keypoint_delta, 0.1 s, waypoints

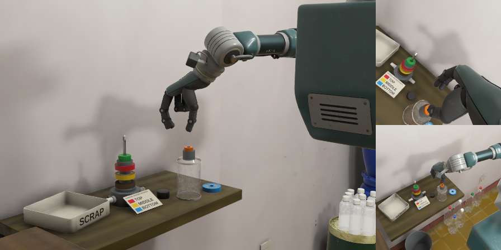R -20 225 1185, -3 100 2, -84 -4 55, 40, tips 15 19 124, 23 75 125, 7 75 125, -10 40 66, -21 39 59. Base. Camera 412, 0 19 98, 100 0 0

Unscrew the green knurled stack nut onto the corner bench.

R471498492489500494514500510t500500500i500500500m500500500r500500500l500500499 B500500500
